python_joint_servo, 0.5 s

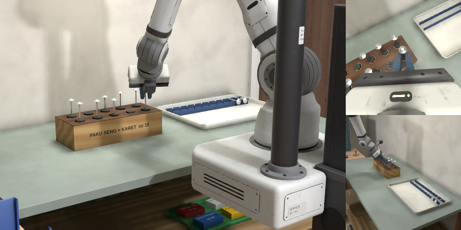R joints -18 26 131 -111 32 149, 574 47 126, 64 -32 -70, -44 -90 0, 10. Torso joints 574. Base. Camera -813 948 506, 78 -56 -26, -58 -81 0
arm.servo_j([-0.306, 0.451, 2.284, -1.944, 0.558, 2.593])
arm.gripper.move(0.010)
torso.move(0.574)
base.move(0.000, 0.000, 0.000)

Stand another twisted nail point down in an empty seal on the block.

arm.servo_j([-0.269, 0.333, 2.209, -1.174, 0.406, 1.784])
arm.gripper.move(0.000)
